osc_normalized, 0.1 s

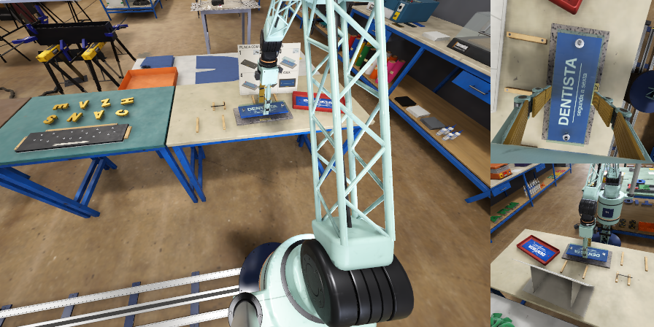R 904 -43 948, 0 0 -100, -100 -3 0, 109. Base. Camera 52 199 1565, 57 -9 -82, -15 -99 0

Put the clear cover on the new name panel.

[0.001, 0.001, -0.004, 0.000, 0.000, 0.000, -0.09, 0.000, 0.000, 0.000]
